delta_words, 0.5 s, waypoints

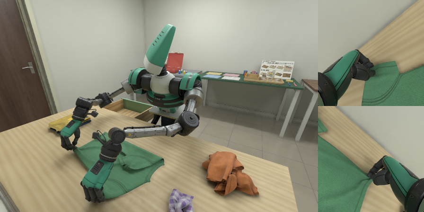R -423 465 597, 0 100 0, -54 0 -84, 0, tips 9 53 118, 18 47 122, 3 60 126, -13 51 122, -28 52 109. L -224 488 361, -1 100 -2, 54 2 84, 0, tips 14 -38 125, 20 -51 126, 4 -50 126, -13 -47 122, -28 -49 109. Base. Camera 1286, 0 38 92, 100 1 0

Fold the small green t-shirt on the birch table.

R right 6 up 9 away 8 tipnear 2 tipleft 1t510520488i501490495m502486494r500500500l500500500 L right 7 up 46 away 11 tipaway 0t502484494i499509497m500505497r500499500l500500500 B500500500
